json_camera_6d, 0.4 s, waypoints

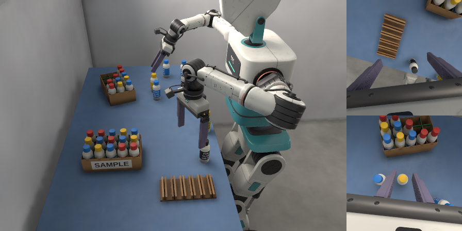R -108 -260 1640, -50 71 49, -7 -59 80, 46. L 65 65 1097, 0 80 60, -50 -52 69, 128. Base. Camera 919, 0 -80 -60
{"right": {"position": [-0.108, -0.260, 1.640], "rotation": [-0.862, -0.371, -0.345, -0.065, -0.594, 0.802], "gripper": 0.046}, "left": {"position": [0.065, 0.065, 1.097], "rotation": [-0.864, 0.300, -0.404, -0.503, -0.517, 0.692], "gripper": 0.128}, "base": [0.000, 0.000, 0.000]}

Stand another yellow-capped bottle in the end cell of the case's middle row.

{"right": {"position": [-0.106, -0.227, 1.663], "rotation": [-0.864, -0.368, -0.344, -0.067, -0.593, 0.802], "gripper": 0.046}, "left": {"position": [0.065, 0.065, 1.097], "rotation": [-0.864, 0.300, -0.404, -0.503, -0.517, 0.692], "gripper": 0.128}, "base": [0.000, 0.000, 0.000]}
